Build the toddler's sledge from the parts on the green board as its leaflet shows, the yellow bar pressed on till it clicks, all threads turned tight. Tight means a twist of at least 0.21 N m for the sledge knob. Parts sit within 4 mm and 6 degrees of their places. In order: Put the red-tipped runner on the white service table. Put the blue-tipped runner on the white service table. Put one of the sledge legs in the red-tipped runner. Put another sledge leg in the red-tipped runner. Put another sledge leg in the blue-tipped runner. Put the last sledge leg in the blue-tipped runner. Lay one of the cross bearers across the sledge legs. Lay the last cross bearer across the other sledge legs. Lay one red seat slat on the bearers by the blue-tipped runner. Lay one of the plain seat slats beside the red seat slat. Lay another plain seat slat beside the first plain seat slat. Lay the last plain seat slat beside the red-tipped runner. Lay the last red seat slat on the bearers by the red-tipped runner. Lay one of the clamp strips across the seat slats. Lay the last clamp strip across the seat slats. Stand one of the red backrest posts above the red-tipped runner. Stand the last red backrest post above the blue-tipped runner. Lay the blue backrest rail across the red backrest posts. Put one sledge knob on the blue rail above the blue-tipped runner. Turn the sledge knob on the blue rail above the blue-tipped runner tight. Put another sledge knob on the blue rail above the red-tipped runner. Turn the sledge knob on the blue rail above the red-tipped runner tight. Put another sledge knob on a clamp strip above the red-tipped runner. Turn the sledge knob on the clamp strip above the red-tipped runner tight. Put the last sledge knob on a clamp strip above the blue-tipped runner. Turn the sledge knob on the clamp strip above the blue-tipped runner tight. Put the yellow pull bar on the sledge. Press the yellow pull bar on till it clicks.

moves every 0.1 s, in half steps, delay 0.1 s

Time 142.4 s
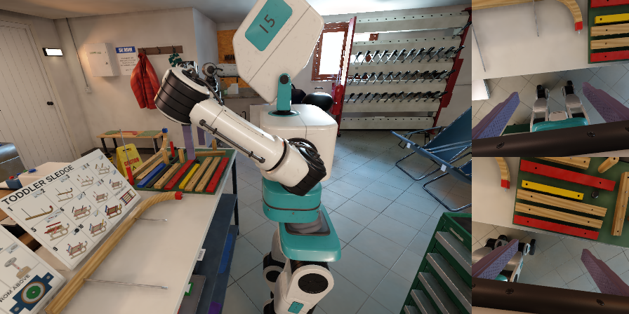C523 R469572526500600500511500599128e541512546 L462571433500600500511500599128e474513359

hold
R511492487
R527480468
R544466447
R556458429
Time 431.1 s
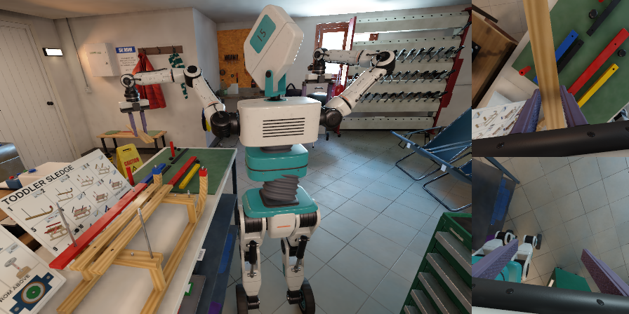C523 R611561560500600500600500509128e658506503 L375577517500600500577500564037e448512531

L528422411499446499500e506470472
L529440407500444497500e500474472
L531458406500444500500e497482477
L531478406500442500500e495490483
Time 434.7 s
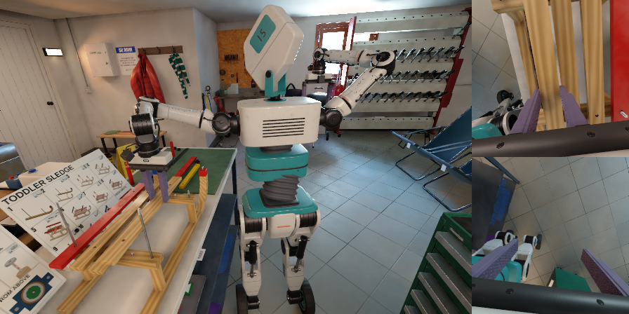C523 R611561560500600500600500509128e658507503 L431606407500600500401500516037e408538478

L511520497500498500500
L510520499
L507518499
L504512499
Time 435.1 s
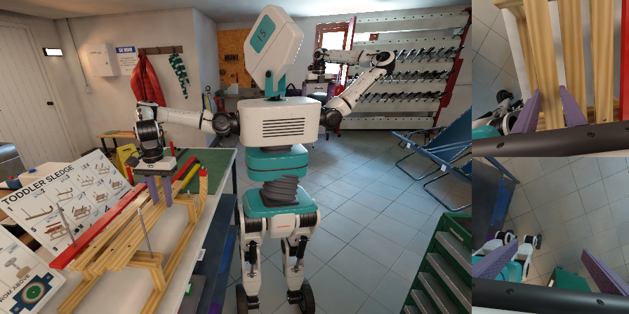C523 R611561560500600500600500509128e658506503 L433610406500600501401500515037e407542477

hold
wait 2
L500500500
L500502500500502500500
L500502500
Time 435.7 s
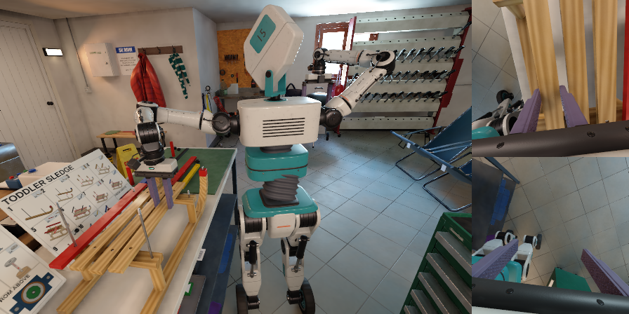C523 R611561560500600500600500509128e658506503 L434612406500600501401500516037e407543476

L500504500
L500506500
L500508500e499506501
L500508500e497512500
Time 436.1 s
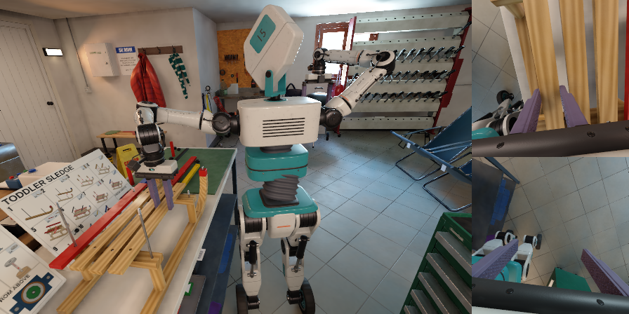C523 R611561560500600500600500509128e658506503 L433613406500600501401500516037e407543476

L500506500e497514500
L500504500e499508501
hold
hold
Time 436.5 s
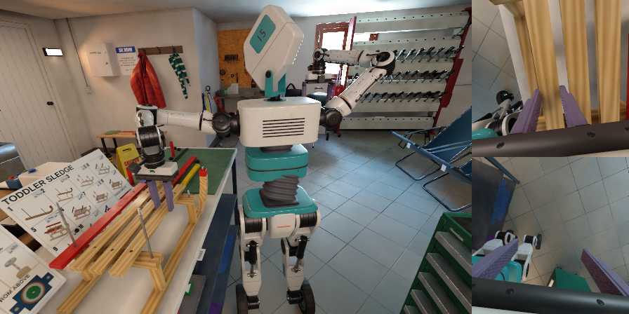C523 R611561560500600500600500509128e658507503 L433614406500600501401500516037e406545476

hold
L500502500
hold
hold
hold
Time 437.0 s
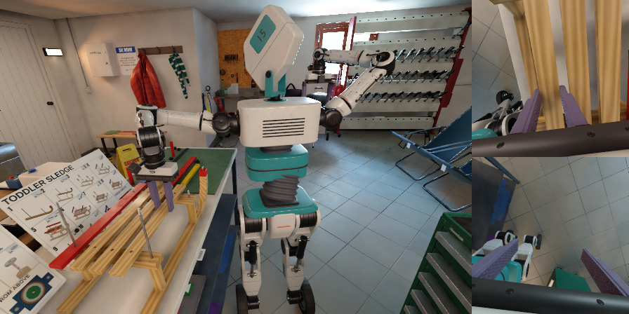C523 R611561560500600500600500509128e658507503 L433615407500600501401500516037e406545476

L501500499499500501510
L501500499499500501509
L500500500
hold
hold
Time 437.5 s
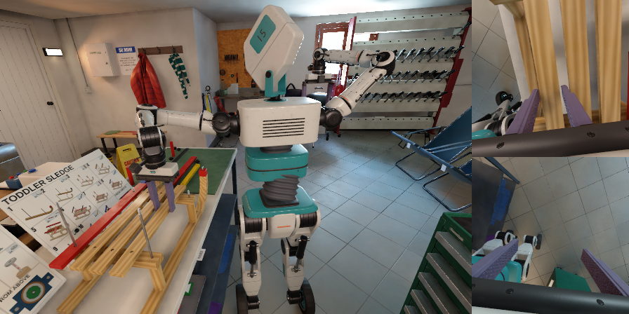C523 R611561560500600500600500509128e658507503 L434615406500600500401500516046e406545476

hold
L500484500
L500454500
L500436500
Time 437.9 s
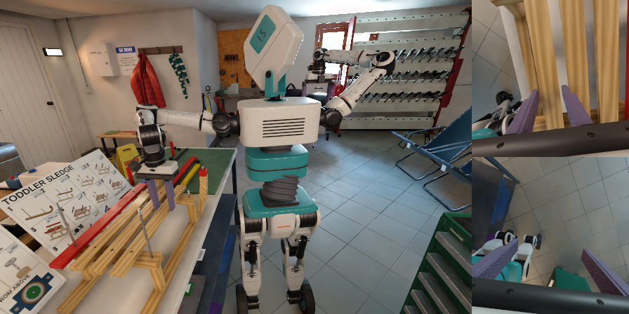C523 R611561560500600500600500509128e658507503 L434612406500600500401500516046e406545476

L500434500
L500452500
L500480500
hold
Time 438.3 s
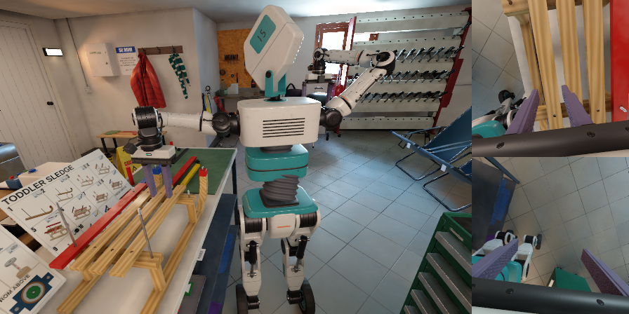C523 R611561560500600500600500509128e658507503 L434600406500600500401500516046e406547475

hold
hold
L495500530
L492500564
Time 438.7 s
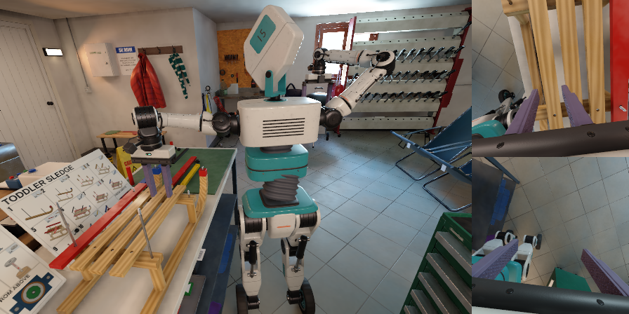C523 R611561560500600500600500509128e658507503 L434600407500600500401500516046e406548474

L489498592
L486498609
L485500616
L485500619
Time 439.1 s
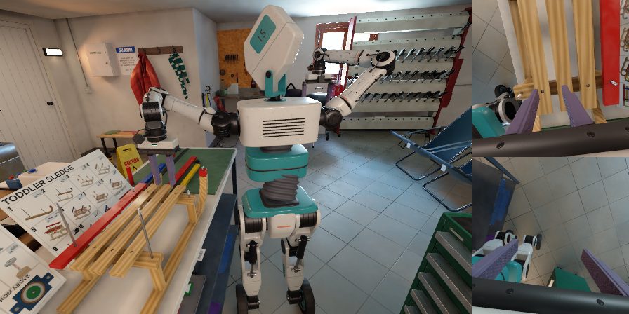C523 R611561560500600500600500509128e658507503 L431600428499600500401499516046e412531498

L486500620
L486500620
L485498619
L483498617503500500500
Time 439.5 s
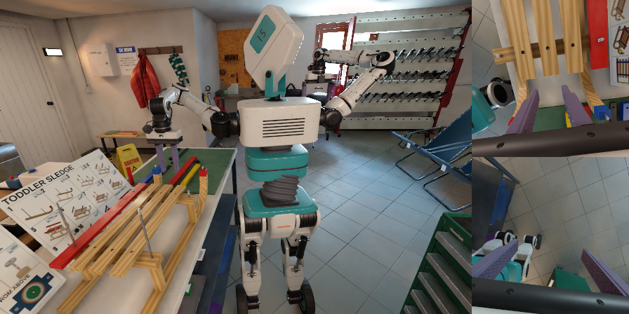C523 R611561560500600500600500509128e658507503 L428600455500600499401500516046e428530527

L482498619
L483500620
L483500620
L482502621
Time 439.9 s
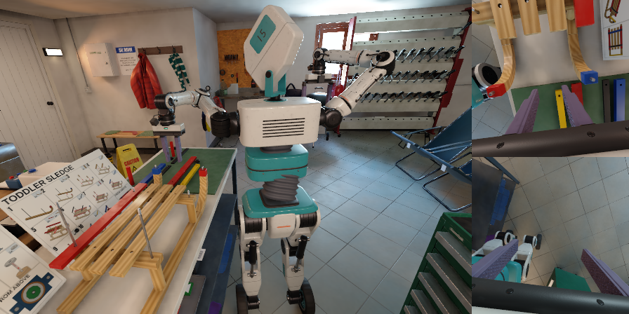C523 R611561560500600500600500509128e658507503 L425600481500600498401501517046e452540549

L482510621e606518531
L482518619e597512519
L480526617e576530512
L480536614e561540508
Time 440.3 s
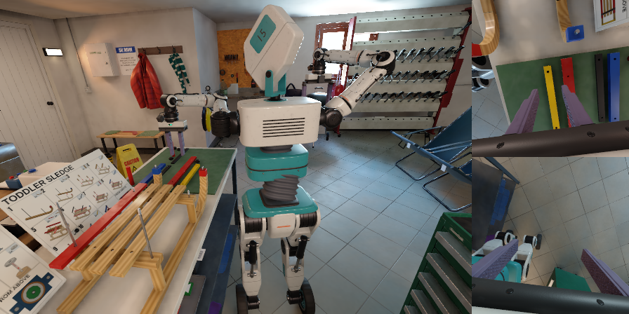C523 R611561560500600500600500509128e658506503 L422604506500600498401501516046e475548556

L482546613
L483552609
L483558606
L483562603
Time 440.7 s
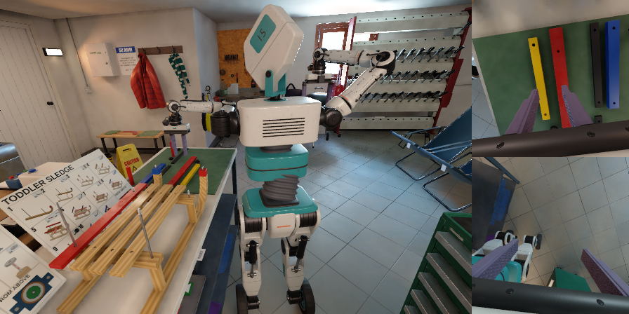C523 R611561560500600500600500509128e658506503 L419615530500600498401501516046e487558557

L483564600
L485562596
L486550578
L489534558
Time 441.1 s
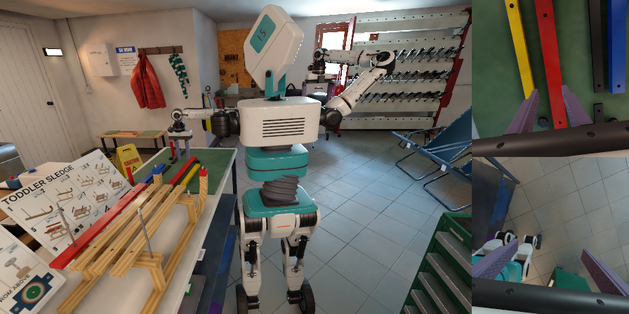C523 R611561560500600500600500509128e658506503 L417631552500600498401501516046e491568557

L491514534
L496502513
hold
L499498501
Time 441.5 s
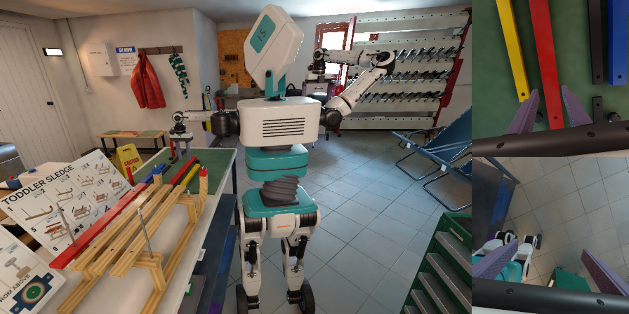C523 R611561560500600500600500509128e658506503 L416633556500600500401500516046e491569557

hold
hold
L499522501
L499546501
L499548501
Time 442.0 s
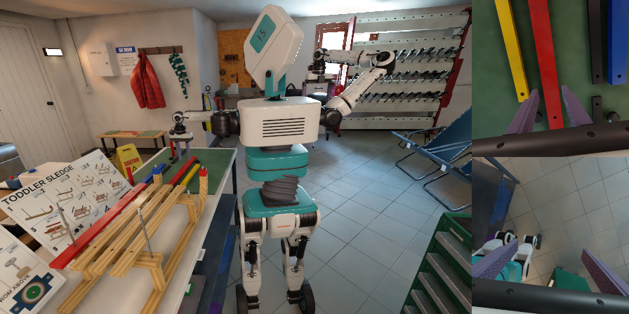C523 R611561560500600500600500509128e658506503 L416635556500600500401500517046e491569556

L500538500
L500532500500500500500
L500530500e496510499
L500520500e497502500
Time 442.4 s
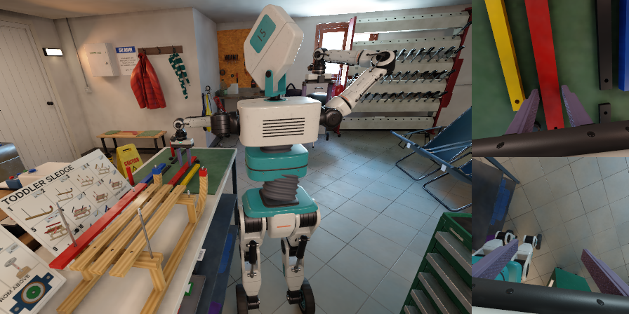C523 R611561560500600500600500509128e658506503 L415644556500600500401500517046e491574556

hold
hold
L500498500500500500460
L500500500500500500460
L500500500500500500460
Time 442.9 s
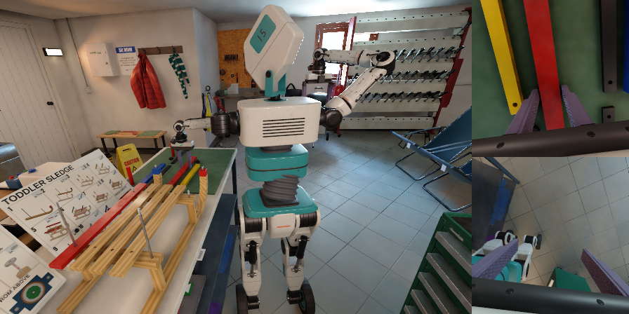C523 R611561560500600500600500509128e658506503 L415647556500600500401500517046e490575556

L500500500
L500500500500500500460
L500500500500500500490
L500500500500500500490
L500500500500500500490
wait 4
L500476500
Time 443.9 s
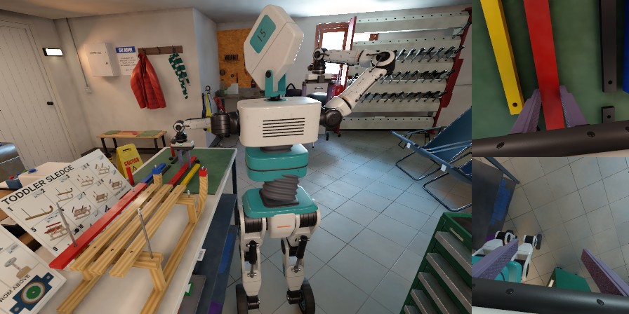C523 R611561560500600500600500509128e658506503 L415647556500600500401500517037e490575556

L500454500
L500446500
L499454499
L499472501
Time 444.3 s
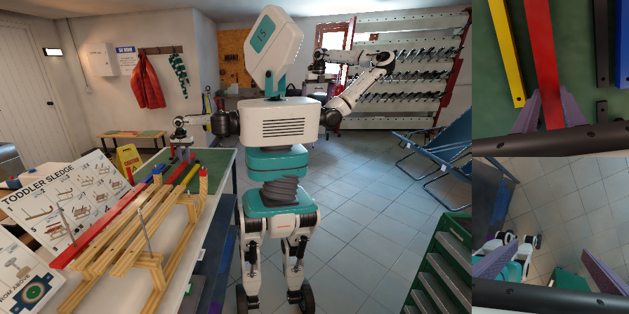C523 R611561560500600500600500509128e658506503 L415639556500600500401500516037e491571556

hold
hold
hold
L500468500
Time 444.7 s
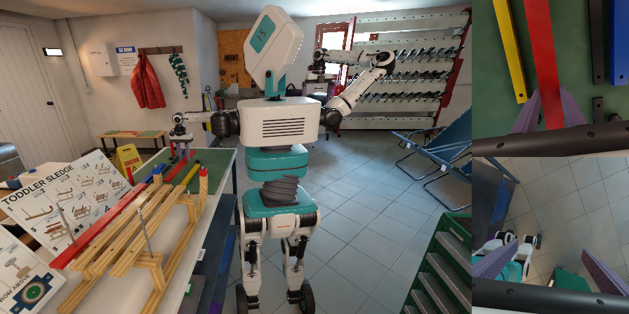C523 R611561560500600500600500509128e658506503 L415636556500600500401500517037e490569557

L500434500
L500404500
L500388500
L500380500e492430500
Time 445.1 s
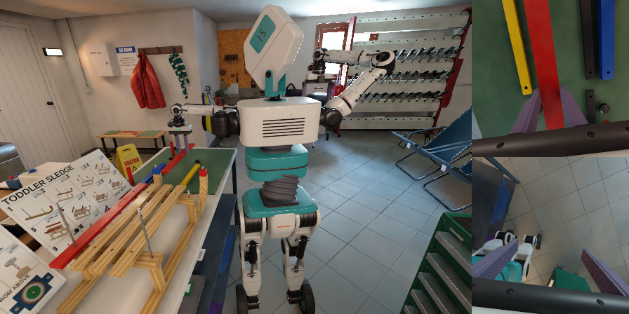C523 R611561560500600500600500509128e658506503 L415616556500600500401500516037e490560557

L500378500
L499378499e489418491
L496380496500496500500e489402483
L489380486500490500500e483398474
